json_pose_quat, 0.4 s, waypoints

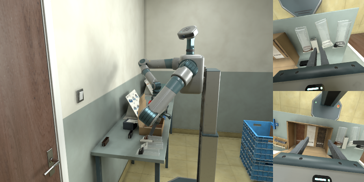R 331 -97 193, 0 0 -100, 0 100 0, 86. L 339 156 103, 36 1 -93, -1 100 0, 14. Base. Camera 121 1602 775, 22 -95 -21, -97 -22 -1
{"right": {"position": [0.331, -0.097, 0.193], "rotation": [0.001, 0.001, -1.000, -0.001], "gripper": 0.086}, "left": {"position": [0.339, 0.156, 0.103], "rotation": [0.183, -0.006, 0.983, 0.003], "gripper": 0.014}, "base": [0.000, 0.000, 0.000]}

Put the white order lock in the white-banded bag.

{"right": {"position": [0.331, -0.098, 0.192]}, "left": {"position": [0.344, 0.132, 0.056], "rotation": [0.157, -0.019, 0.987, 0.006]}}
